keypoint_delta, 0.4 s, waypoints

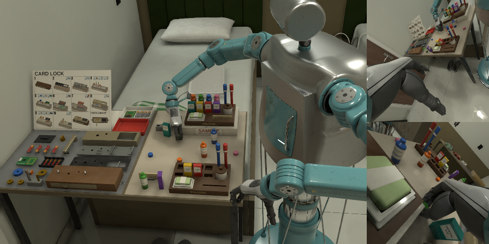R -114 1037 1441, 0 100 0, 7 0 -100, 16, tips 15 30 125, 25 62 127, 6 61 126. L 126 810 743, 0 100 0, 72 1 -69, 96, tips 15 12 123, 21 -106 124, 4 -106 125. Base. Camera 1854, -5 55 83, 100 9 0

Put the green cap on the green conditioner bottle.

R500500502502499484500499516t500507498i499495498m500498499 L500500501 B500500500
